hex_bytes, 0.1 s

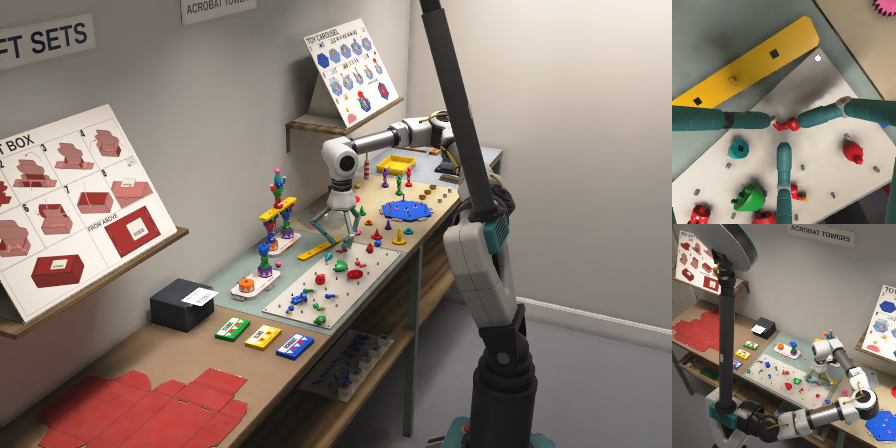R 18 1001 2065, -1 100 0, 99 1 -15, 30, tips 0 -21 167, 19 11 167, -18 11 167. Camera 1002, 0 40 91, 100 0 0

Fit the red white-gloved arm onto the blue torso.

8007FE847804812801D3F800800800800800800800800800
